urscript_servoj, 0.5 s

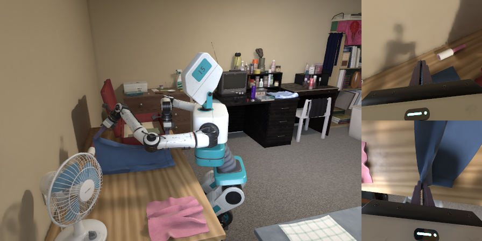R joints 102 7 -80 107 -76 88 -91, 308 79 139, -2 17 -98, 21 -96 -17, 6. L joints 88 18 -59 66 45 -82 39, 741 151 229, 71 1 -71, 2 -100 0, 4. Torso joints 205. Base. Camera 85 1379 783, 10 -94 -34, -100 -10 -2
servoj([1.7791, 0.1266, -1.3877, 1.8589, -1.3259, 1.5328, -1.5844]) # right
rq_move(243) # right
servoj([1.5397, 0.3156, -1.0284, 1.1504, 0.7808, -1.4385, 0.6877]) # left
rq_move(247) # left
set_torso([0.205])
set_base([0.000, 0.000, 0.0000])

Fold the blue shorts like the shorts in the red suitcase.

servoj([1.8135, 0.0241, -1.3615, 1.7759, -1.2761, 1.5832, -1.6472]) # right
rq_move(247) # right
servoj([1.5622, 0.4069, -0.9955, 1.2626, 0.7831, -1.5534, 0.7366]) # left
rq_move(243) # left
set_base([0.000, 0.000, 0.0001])
